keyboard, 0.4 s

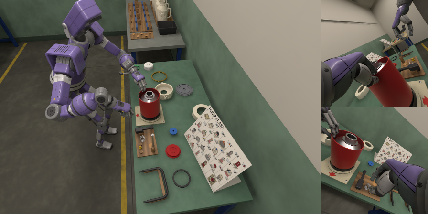R -212 890 725, 1 100 0, 100 -1 6, 18, tips 15 31 124, 24 63 126, 6 63 125, -10 41 66. L -127 908 978, 36 84 -41, -50 55 67, 0, tips 15 -40 124, 23 -54 125, 7 -54 125, -10 -43 56. Base. Camera 1122, 0 75 67, 100 0 0

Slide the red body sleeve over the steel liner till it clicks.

L> d1 f7 s2
